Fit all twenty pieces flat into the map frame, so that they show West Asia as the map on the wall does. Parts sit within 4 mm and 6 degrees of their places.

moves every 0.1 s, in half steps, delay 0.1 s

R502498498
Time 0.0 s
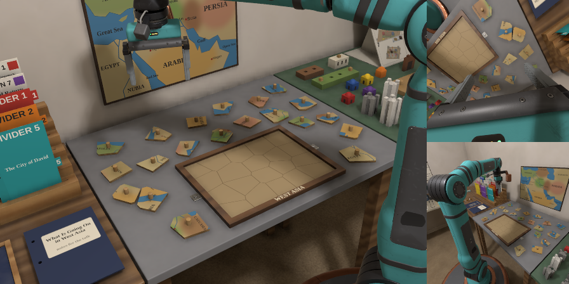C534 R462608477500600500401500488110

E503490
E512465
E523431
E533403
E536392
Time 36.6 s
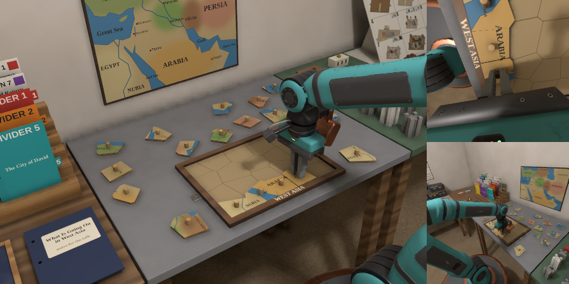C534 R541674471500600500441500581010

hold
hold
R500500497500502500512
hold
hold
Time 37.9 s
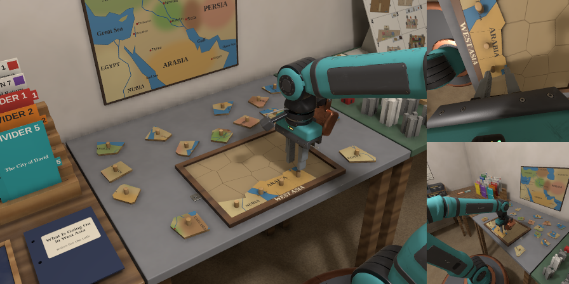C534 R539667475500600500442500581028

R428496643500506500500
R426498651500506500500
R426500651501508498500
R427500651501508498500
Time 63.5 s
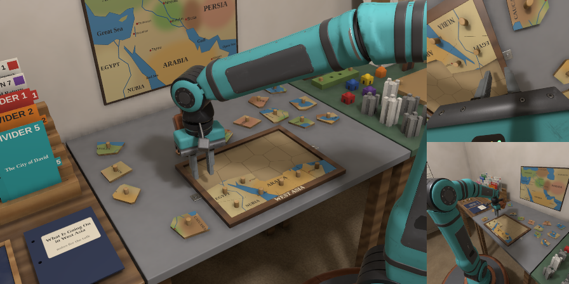C534 R478667465501600500407501464028

R315500484499560502500
R320500484500558502500
R340506486500552502500
R366510489500544502500
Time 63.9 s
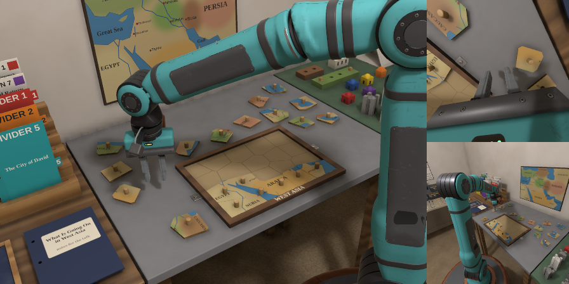C534 R450667463501600500400501495028

R406514491500532502500
R442512495500520502500
R470510497
R488508497
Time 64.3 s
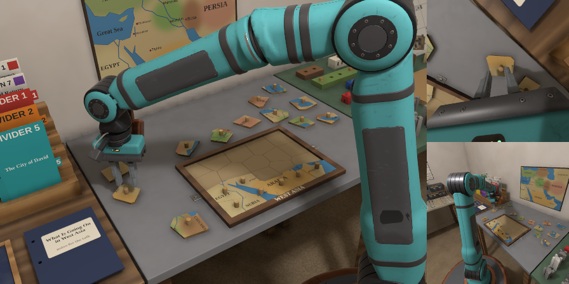C534 R435669462501600500401501513028

hold
hold
hold
hold
R502514502
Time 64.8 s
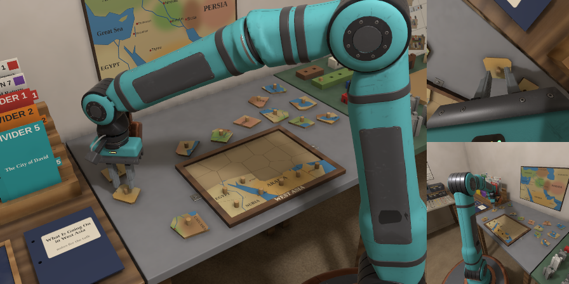C534 R434670462500600500401500514028

R502528502
R502534502
R502528502
R502516500
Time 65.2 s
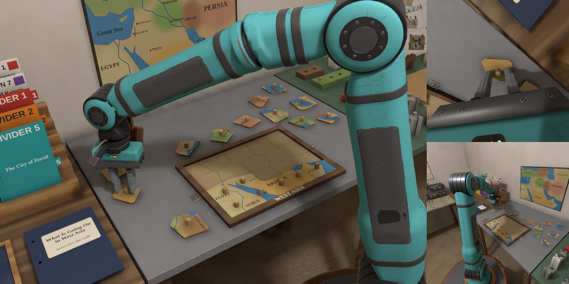C534 R434674462500600500401500513028

hold
hold
R502498498500500500472
hold
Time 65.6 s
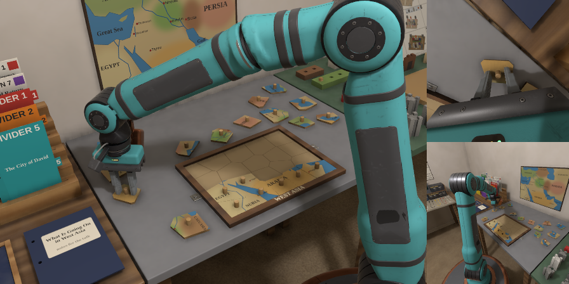C534 R434676462500600500401500513028

hold
hold
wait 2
R502470500
R504444499
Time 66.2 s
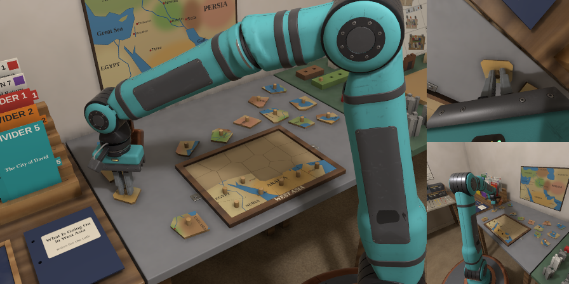C534 R434676462500600500401500514010

R518432502500496500500
R541438505500490500500
R580458512500478500500
R617476518500466500500
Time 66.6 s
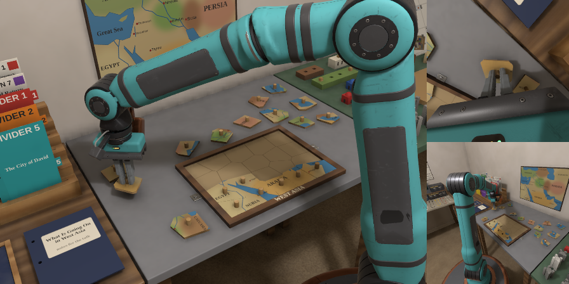C534 R437667463500600500401500511010

R644488521500458500500
R657494523500454500500
R660498523502454500500
R661498525502454500500
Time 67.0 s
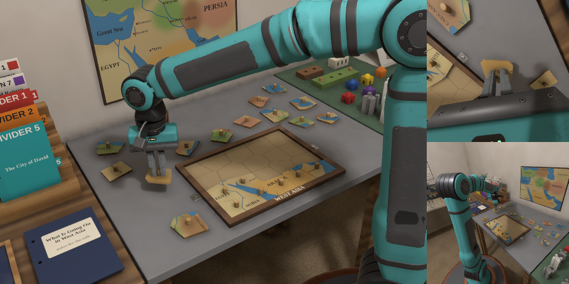C534 R458665466500600499401500489010

R662498525502454500500
R663498523500454498500
R662498523501454498500
R661498523501452498500
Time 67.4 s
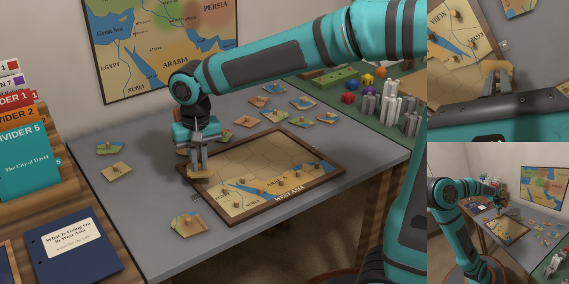C534 R483665470499600500406499465010

R661498523501452498500
R658500523501454498500
R640510521501460498500
R619520516501466498500
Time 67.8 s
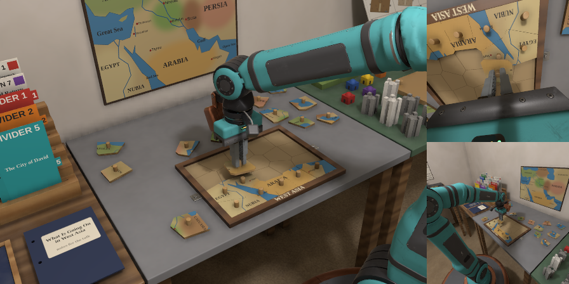C534 R507665474500600499418499443010

R584524510501476498500
R553522507501484498500
R529518504
R513514501
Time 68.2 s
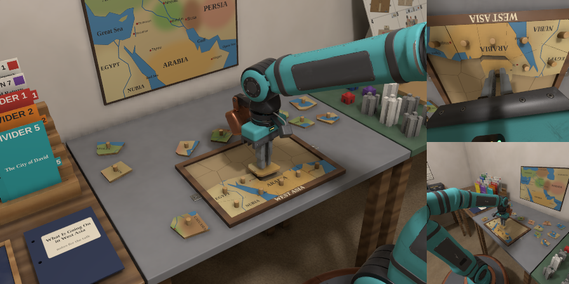C534 R520669476500600500426500432010

hold
R501504499
hold
hold
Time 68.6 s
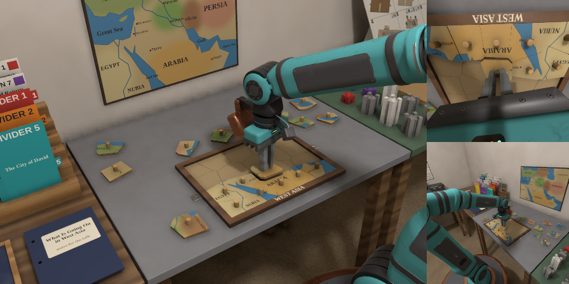C534 R521671476501600500427500432010

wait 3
R500498500500504500500
R500500500500506500500
R500506500
R501510499501504501500
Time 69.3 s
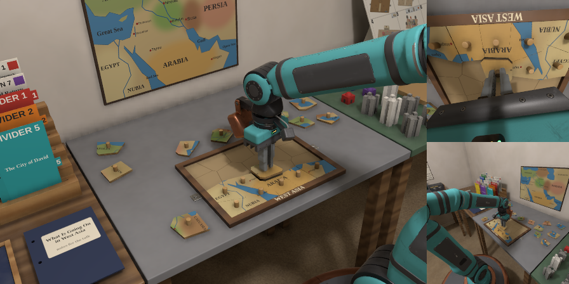C534 R521671476500600500426500433010

R501512496
R501512493
R501508493
hold
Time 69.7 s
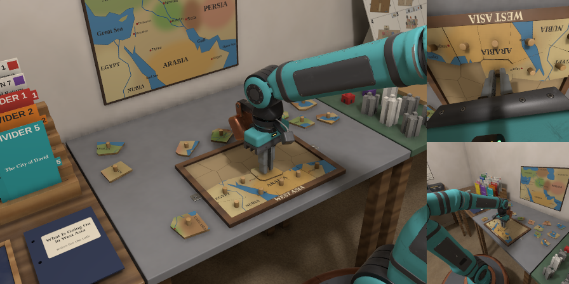C534 R521673476500600500425500434010

hold
hold
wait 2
R500500497500500500512
hold
